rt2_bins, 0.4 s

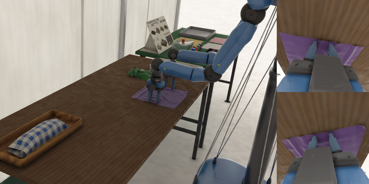R 522 -63 817, 0 0 -100, -100 5 0, 42. L 535 191 817, -1 0 -100, 100 -5 -1, 42. Base. Camera -20 1900 1632, 33 -86 -40, -92 -39 7

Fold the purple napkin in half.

0 127 128 124 128 128 128 140 128 128 124 128 128 128 142 128 128 128
